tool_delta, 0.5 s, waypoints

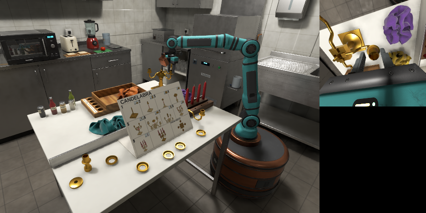R 100 460 1468, 0 100 0, 63 0 -78, 44. Base. Camera 663, 1 47 88, 100 -2 0

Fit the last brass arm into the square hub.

R501500487499500500502 B500500500
